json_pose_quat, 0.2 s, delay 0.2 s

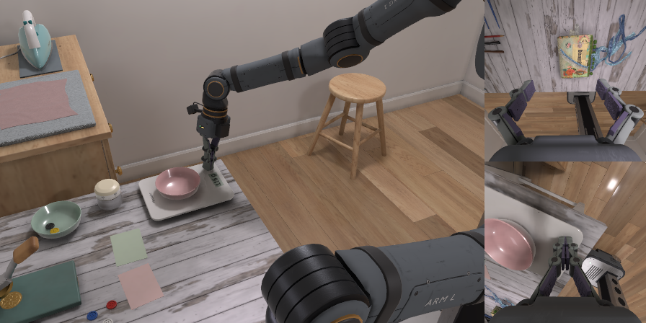R 475 -549 36, 20 6 -98, -92 -34 -21, 0. L 640 218 259, 0 0 -100, 0 -100 0, 106. Camera 772 394 782, -31 -74 -60, -92 40 -1
{"right": {"position": [0.475, -0.549, 0.036], "rotation": [0.084, -0.815, 0.570, -0.064], "gripper": 0.000}, "left": {"position": [0.640, 0.218, 0.259], "rotation": [0.000, 1.000, 0.001, 0.000], "gripper": 0.106}}

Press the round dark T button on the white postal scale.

{"right": {"position": [0.475, -0.549, 0.035], "rotation": [0.084, -0.815, 0.570, -0.062]}, "left": {"position": [0.641, 0.216, 0.259]}}
